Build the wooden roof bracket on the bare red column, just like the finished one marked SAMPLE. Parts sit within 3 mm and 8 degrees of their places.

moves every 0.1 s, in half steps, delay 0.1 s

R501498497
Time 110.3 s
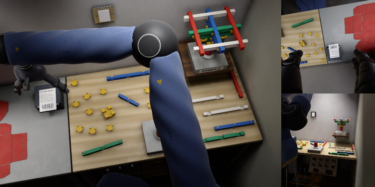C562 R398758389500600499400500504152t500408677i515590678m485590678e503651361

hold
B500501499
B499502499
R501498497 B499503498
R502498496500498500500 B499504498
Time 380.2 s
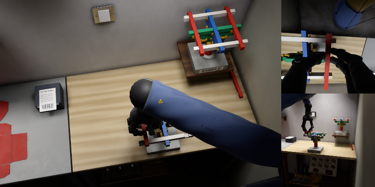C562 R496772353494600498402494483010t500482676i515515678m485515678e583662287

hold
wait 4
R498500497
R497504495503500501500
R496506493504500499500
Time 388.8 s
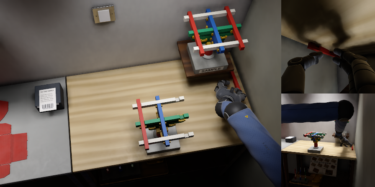C562 R600822424534563570411498546030t500473677i515526678m485525678e610720270

R510496501
R510498501
R508496502
R508496502
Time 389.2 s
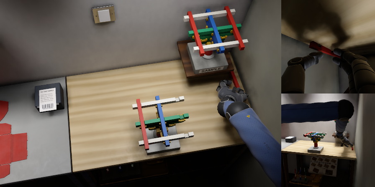C562 R602822425534563570411498546030t500473677i515526678m485525678e610719270

R508496502
R510496501
R508496502
R508498502
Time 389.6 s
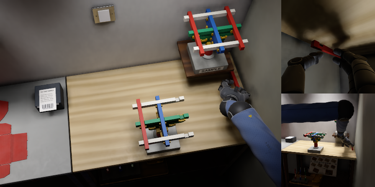C562 R605822425534563570411498546030t500473677i515526678m485525678e610720270

R508498502
R510496501501502502500
R507496500
R504500499
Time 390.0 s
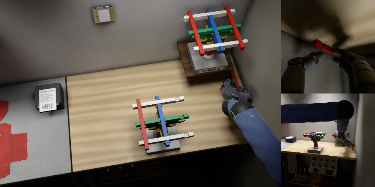C562 R607823426534563570411497546030t500473677i515526678m485525678e610720270

R500504500
R497504499
R497502499
hold
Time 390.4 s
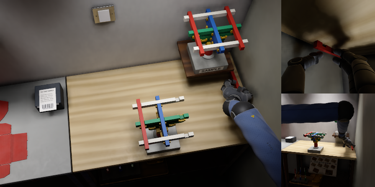C562 R608824426534563570412497547030t500473677i515526678m485525678e610721270

R499498498
R496500498
hold
R497500499
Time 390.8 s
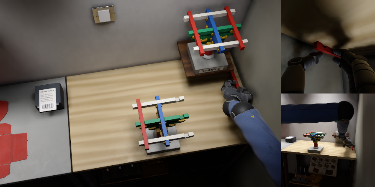C562 R608825426534563570412497547030t500473677i515526678m485525678e610721270

R497496499
hold
Rt500501500
R499496498
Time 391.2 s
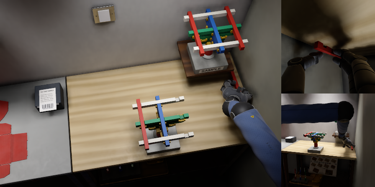C562 R608825426534563570412497547030t500473677i515526678m485525678e610721270

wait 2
R491496497
R483496496
R472496494
R464496492
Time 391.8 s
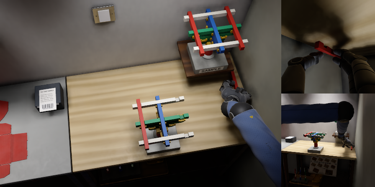C562 R607825426534563570412497547030t500473677i515526678m485525678e610721270

R458496491
R458496491
R458496491e496498512
R461496492
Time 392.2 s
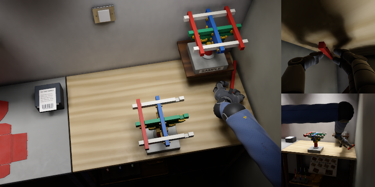C562 R598825424534563570412497547030t500473677i515526678m485525678e610722271

R476492496
R494486499
R500466500
R496452498
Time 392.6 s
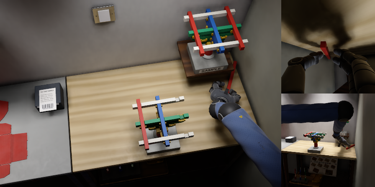C562 R594823423534563570412497547030t500473677i515526678m485525678e609721272

R496464498
R496486498
hold
hold
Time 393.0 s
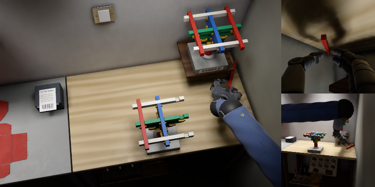C562 R594818423534563570412497547030t500473677i515526678m485525678e610719270

R495500496489494505500t500501500i500499500m500499500e495486508
R492502491478490510500i500498500
R492500484473488513500
R491502479471488514500m500499500
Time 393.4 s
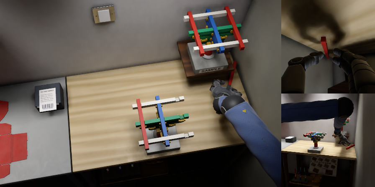C562 R593819422528571564409497542028t500474677i515525678m485525678e609716272

R496492479471488514500
R498486482470490512500
R509488492469490511500
R517492501469488511500
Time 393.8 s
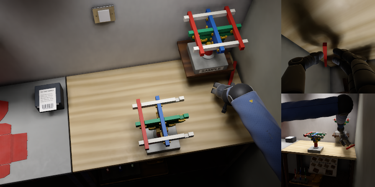C562 R592818418515585550406496535027t500474677i515524678m485524678e608712274

R519496504477492508500
R512496504486496504500e484492534
R506496501494498502500e490494521
hold
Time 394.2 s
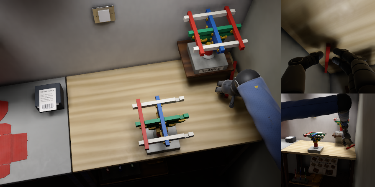C562 R596818418508592538405495531027t500474677i515524678m485524678e604708281

hold
hold
R497498499
hold
hold
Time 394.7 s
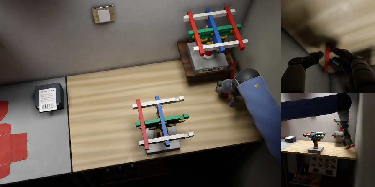C562 R596818418508592537405496531027t500474677i515524678m485524678e604708282

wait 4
R498508501
R498520504498502501500
R500530507
R500530512
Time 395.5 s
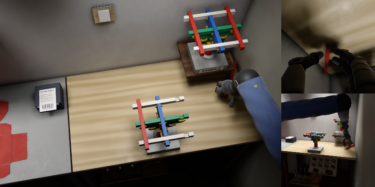C562 R596821419508593537405495531027t500474677i515524678m485524678e603709283

R501522509
R499512506
hold
hold
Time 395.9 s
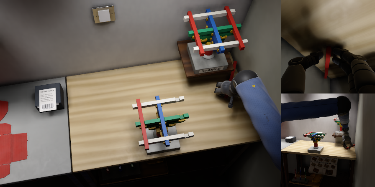C562 R596826421507593536405495531027t500474677i515523678m485524678e603712286

Ri500501500
hold
Rt500504500i500497501m500496500
Rt500505500m500495500
Rt500505500m500495500
Rt500505500i500495500m500495500
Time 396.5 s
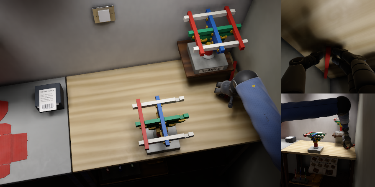C562 R596826421507593537405495531022t500477677i515522678m485522678e603712286

Rt500505500i500494500m500495500
Rt500505500m500495500
Rt500505500i500494500m500495500
Rt500500499i500494500m500499500
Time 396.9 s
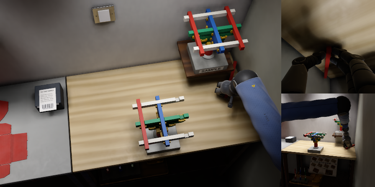C562 R596826421507593537405495531013t500482677i515519679m485517678e602712286

Rt500502499i500498499m500498499
Rt500505498i500496498m500496498
Rt500508498i500495498m500494498
hold
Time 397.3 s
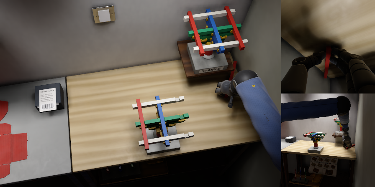C562 R596826421507593537405495531011t500483677i515518678m485516678e603712286

hold
hold
R498500487
R500500474
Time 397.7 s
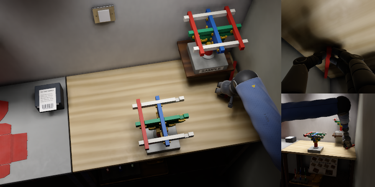C562 R596826421507593537405495531010t500484677i515518678m485516678e603712286

R499500462
R500500457e514500470
R501500454
R500500452
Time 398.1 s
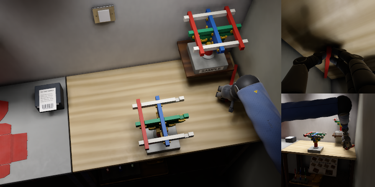C562 R597826415507593537405495532010t500484677i515518678m485516678e605712280

R502500451
R501500454
R500500460
R499500469
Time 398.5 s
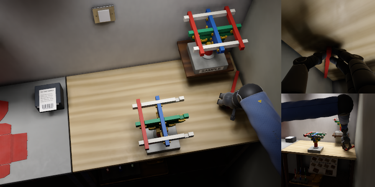C562 R597826405507593537405495531010t500484677i515518678m485515678e609712271

R498500482
hold
hold
R497496499500500500500
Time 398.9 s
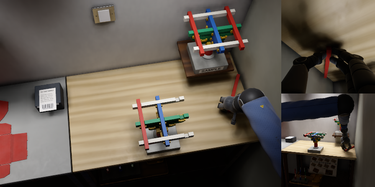C562 R597826401507593537405495531010t500484677i515517678m485515678e610713268

hold
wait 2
Rt500505498m500495498
Rt500502499i500498499m500498499
Rt500499500i500501500m500501500
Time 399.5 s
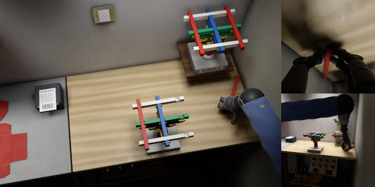C562 R597826401507593537405495531010t500484677i515518679m485515678e610713267

Rt500498500i500502500m500502500
Rt500497500i500503500m500504500
Rt500496500i500504500m500505500
Rt500492500i500508500m500507500
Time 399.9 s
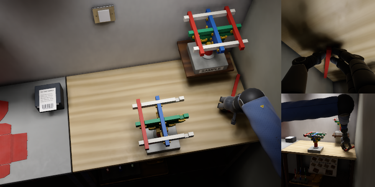C562 R597826401507593537405495531015t500481677i515520678m485518678e610713267

Rt500494500
hold
Ri500500499
Ri500498500
R498488494
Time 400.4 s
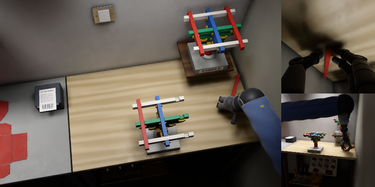C562 R597826401507593537405495531028t500475677i515526678m485524678e610713268

R497478488
R494466483500498500500i500499500
R492456481
R494464487
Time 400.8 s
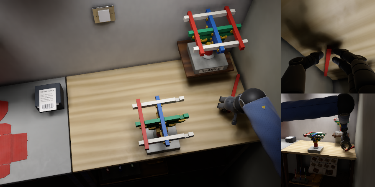C562 R597823399507593537405495531027t500475677i515525678m485524678e611712265

hold
hold
R497498499
R497496499
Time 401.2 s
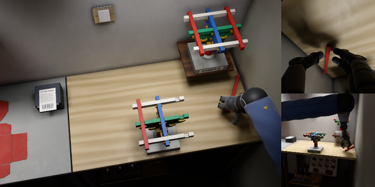C562 R596818398507593537405495531027t500475677i515524678m485524678e611711263

R501500521489500502500
R508506545478500507500e464486599
R510500556472500509500e452482620
R512490545470500510500e445478614
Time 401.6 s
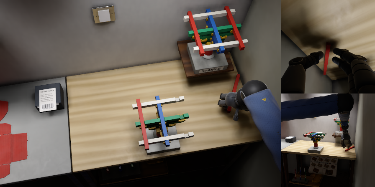C562 R597820402504595530405495531027t500475677i515524678m485524678e608709273

R513484535472500511500
R515484533472502509500
R509492525477500505500
R502498518485500503500
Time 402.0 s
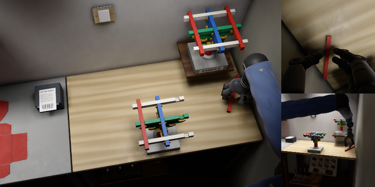C562 R601818410496599509406493532027t500475677i515524678m485524678e596705296

R502500506492500503500
hold
hold
hold
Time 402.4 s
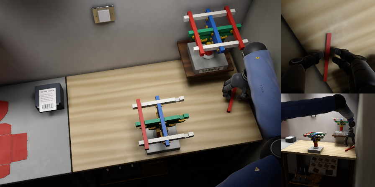C562 R601818413493600502406493533027t500475677i515524678m485524678e590705305

hold
hold
hold
hold
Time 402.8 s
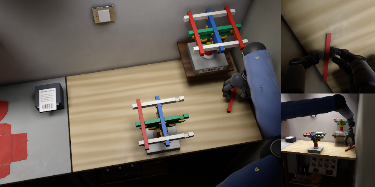C562 R601818413493600502406493532027t500475677i515524678m485524678e590705305

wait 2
R497508499499504498500
R496520498501506497500
R496532498502504499500
R498536497
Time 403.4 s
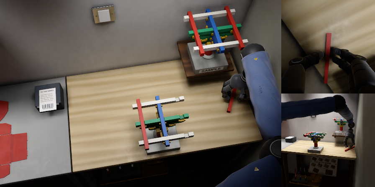C562 R601822413494600502407494535027t500475677i515524678m485524678e590706305

R499526498
R499512498
hold
hold
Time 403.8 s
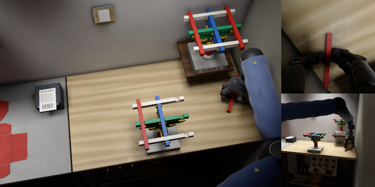C562 R601827413494600502407494535027t500475677i515524678m485524678e591710306

hold
Rt500505500i500495500m500495500
Rt500506500i500494500
Ri500494500m500494500
Rt500506500i500494500m500494500
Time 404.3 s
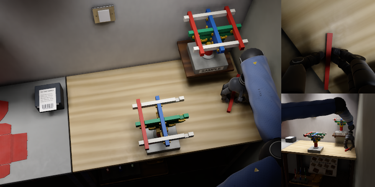C562 R601827413494600502407494535021t500478677i515521679m485521678e591710305

Rt500506500i500494500m500494500
Rt500506500i500494500m500494500
Rt500503499i500497499m500498499
Rt500507496i500495497m500495497
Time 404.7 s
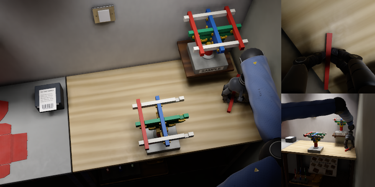C562 R601827413494600502407494535012t500482678i515516679m485516679e591710305

Rt500511495i500492496m500492496
Rt500513494i500491496m500491496
Rt500512495m500491497
hold
Ri500491497
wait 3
R497478499
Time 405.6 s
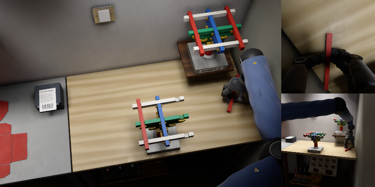C562 R601827413494600502407494535010t500483676i515516678m485516678e591710305

R494462494
R484452475500496500500
R471452452500490500500e520470461
R462446439500488500500
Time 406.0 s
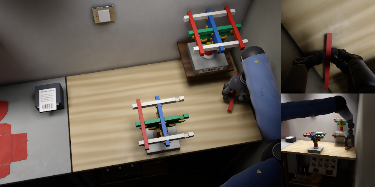C562 R600822411494600502406494534010t500483676i515516678m485516678e592707302

R458442432498488501500
R456438433498488501500
R453438435498488501500
R452436438497488499500e514472455
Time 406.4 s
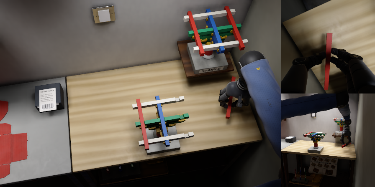C562 R592810397494600502404494526010t500483676i515516678m485516678e599699288

R451434439497488499500e510468457
R447432441498488501500e509470458
R445432445497488502500
R443434446497488502500
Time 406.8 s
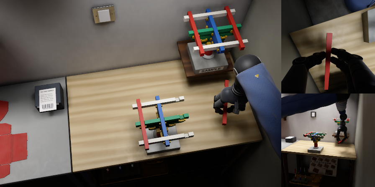C562 R582797384495600502402495517010t500483676i515516678m485516678e602692277

R441434450498488501500
R438436452498488501500
R436438456498488501500e495470482
R438448464498490501500e486452485
